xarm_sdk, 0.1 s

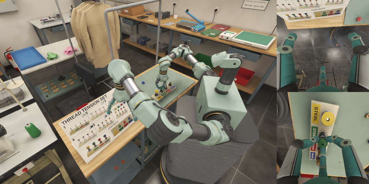R 358 -287 891, 0 0 -100, 60 -80 0, 22, tips 0 -19 146, 17 8 146, -16 10 146. L 503 214 1125, 0 0 -100, -9 -100 0, 142, tips 0 82 147, 71 -41 147, -71 -41 147. Base. Camera 306 666 1664, 20 -73 -66, -97 -24 -3
right.set_servo_cartesian([357.5, -286.5, 891.0, -179.9, 0.1, 37.2])
right.set_gripper_position(130)
right.move_thumb(0.0, -19.2, 146.0)
right.move_index(16.6, 8.4, 146.0)
right.move_middle(-16.1, 9.7, 146.2)
left.set_servo_cartesian([503.0, 214.0, 1124.9, -180.0, 0.1, -5.3])
left.set_gripper_position(850)
left.move_thumb(0.0, 82.0, 146.6)
left.move_index(71.1, -41.0, 146.5)
left.move_middle(-71.1, -41.0, 146.5)
base.move(0.0, 0.0, 0.0)

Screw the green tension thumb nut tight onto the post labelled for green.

right.set_servo_cartesian([357.6, -286.5, 891.9, -179.8, 0.1, 1.2])
right.set_gripper_position(37)
right.move_thumb(0.0, -6.2, 140.1)
right.move_index(-0.9, 1.4, 137.0)
right.move_middle(0.4, -1.3, 136.7)
left.set_servo_cartesian([502.9, 214.2, 1125.0, -180.0, 0.1, -5.3])
